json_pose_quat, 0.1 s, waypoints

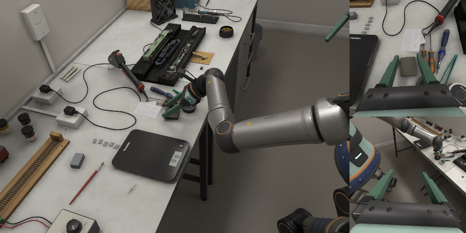R 364 -63 264, -16 84 -52, 98 18 -1, 80. L 594 452 29, 42 61 -67, 82 -57 -1, 49. Camera -225 730 796, 69 -26 -68, -41 -91 -7
{"right": {"position": [0.364, -0.063, 0.264], "rotation": [0.377, -0.561, -0.669, -0.309], "gripper": 0.080}, "left": {"position": [0.594, 0.452, 0.029], "rotation": [0.192, -0.811, -0.421, -0.358], "gripper": 0.049}}

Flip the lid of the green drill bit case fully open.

{"left": {"position": [0.594, 0.452, 0.027], "rotation": [0.191, -0.810, -0.422, -0.360], "gripper": 0.051}}
